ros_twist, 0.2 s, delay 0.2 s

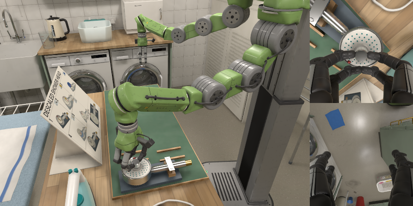R 581 -561 86, 0 0 -100, 0 100 0, 126, tips 18 -74 147, 18 74 147, -18 74 147, -18 -74 147. L 601 455 86, 0 0 -100, 58 81 0, 20, tips 17 17 131, 18 -18 130, -18 -5 130, -18 6 130. Base. Camera 525 993 653, -1 -85 -53, -100 3 -2

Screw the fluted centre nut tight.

right_twist: {linear: {x: 0.000, y: 0.000, z: 0.000}, angular: {x: 0.00, y: 0.00, z: 0.00}}
right_gripper: {position: 0.126}
right_thumb: {thumb_x: 0.000, thumb_y: 0.000, thumb_z: 0.000}
right_index: {index_x: 0.000, index_y: 0.000, index_z: 0.000}
right_middle: {middle_x: 0.000, middle_y: 0.000, middle_z: 0.000}
right_ring: {ring_x: 0.000, ring_y: 0.000, ring_z: 0.000}
left_twist: {linear: {x: -0.038, y: -0.012, z: 0.000}, angular: {x: 0.00, y: -0.01, z: -2.18}}
left_gripper: {position: 0.005}
left_thumb: {thumb_x: 0.000, thumb_y: 0.000, thumb_z: 0.000}
left_index: {index_x: 0.000, index_y: 0.000, index_z: 0.000}
left_middle: {middle_x: 0.000, middle_y: 0.000, middle_z: 0.000}
left_ring: {ring_x: 0.000, ring_y: 0.000, ring_z: 0.000}
cmd_vel: {linear: {x: 0.000, y: 0.000}, angular: {z: 0.00}}
